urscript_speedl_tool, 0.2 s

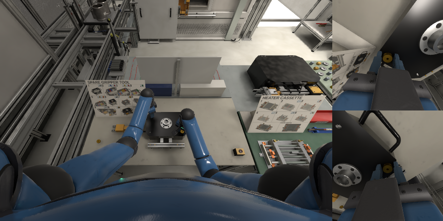R 110 800 332, 0 100 1, 82 0 -58, 35. L -110 799 469, 0 100 0, 44 0 -90, 34. Base. Head 0 58. Camera 906, 0 85 53, 100 0 0

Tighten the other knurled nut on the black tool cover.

speedl(in_tool([0.001, -0.001, 0.001, -0.01, -0.04, -2.05]), a=5) # right
rq_move(161) # right
speedl(in_tool([0.000, 0.000, 0.000, 0.01, 0.00, -2.06]), a=5) # left
rq_move(162) # left
set_base([0.000, 0.000, 0.00])
set_head([0.00, 0.00])
